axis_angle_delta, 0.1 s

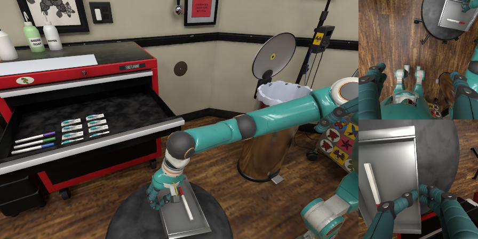R 731 -331 563, 26 -5 -96, 96 -13 27, 0, tips 0 -7 144, 12 7 146, -12 7 146. L 433 -75 885, 0 0 -100, 0 -100 0, 126, tips 0 75 145, 12 -74 147, -12 -74 147. Camera 834 -2 1105, -37 -74 -56, -90 44 2

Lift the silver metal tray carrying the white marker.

right position: -0.1 0.1 0.4; rotation: -0.13 -0.98 0.15 0.5; thumb: 0.0 2.1 -1.2; index: 0.0 -1.8 -1.0; middle: 0.0 -1.9 -1.0
left position: 0.0 0.0 0.0
